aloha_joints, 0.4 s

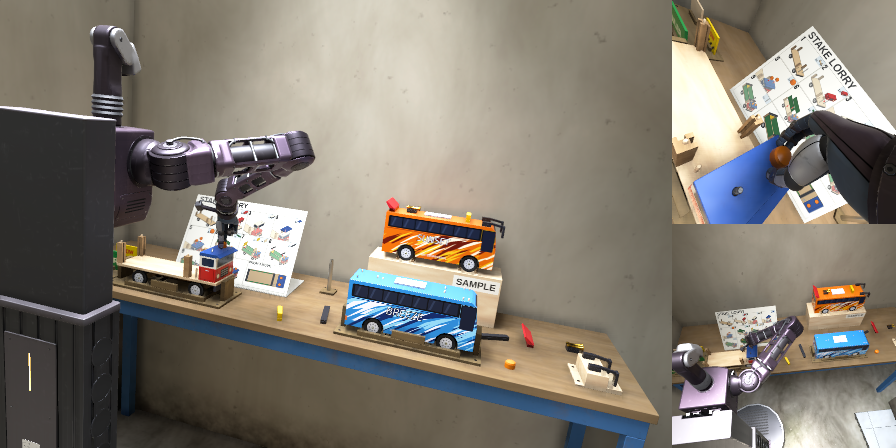R joints 108 46 -135 130 34 -46 86, 433 -110 950, -1 -1 -100, 91 41 -1, 29, tips 13 19 104, 20 60 105, 6 60 105, -9 35 53, -18 33 49. Torso joints 711. Base. Camera -913 -806 1358, 95 24 -20, 26 -96 11
[1.887, 0.797, -2.359, 2.270, 0.599, -0.809, 1.505, 0.36, 0.013, 0.019, 0.104, 0.020, 0.060, 0.105, 0.006, 0.060, 0.105, -0.009, 0.035, 0.053, -0.018, 0.033, 0.049, 0.711, 0.000, 0.000, 0.000]

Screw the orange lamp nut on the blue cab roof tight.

[1.969, 0.816, -2.468, 2.134, 0.923, -0.369, 0.800, 0.37, 0.013, 0.019, 0.104, 0.020, 0.060, 0.105, 0.006, 0.060, 0.105, -0.008, 0.035, 0.054, -0.018, 0.033, 0.049, 0.711, 0.000, 0.000, 0.000]
